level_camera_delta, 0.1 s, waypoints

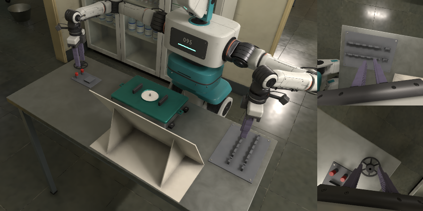R -392 837 1299, 0 100 0, 17 0 99, 54. L 368 752 722, 0 100 0, -27 0 -96, 23. Base. Camera 1714, 3 66 75, 100 -5 0

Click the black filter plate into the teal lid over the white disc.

R501512500500500500460 L500500500501500500501 B500500500
